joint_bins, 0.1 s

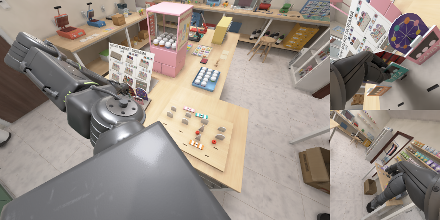R joints 11 103 15 123 78 -57 44, 480 -349 1312, 38 0 -92, 92 0 38, 81, tips 13 -10 103, 18 89 104, 3 90 105, -11 90 102, -24 88 86. L joints 61 117 -121 101 -12 -24 113, 162 688 910, -9 27 -96, -76 -63 -11, 0, tips 13 -32 105, 20 -44 105, 6 -46 105, -8 -35 50, -18 -34 45. Torso joints 812. Base. Head 57 54. Camera 91 62 1474, 32 50 -80, 84 -55 0

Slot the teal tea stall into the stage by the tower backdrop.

128 128 128 128 128 128 128 255 128 128 128 128 128 128 128 128 128 128 128 128 128 128 128 128 128 128 127 129 130 129 0 128 128 128 128 128 128 128 128 128 128 128 128 128 128 128 128 128 128 128 128 128
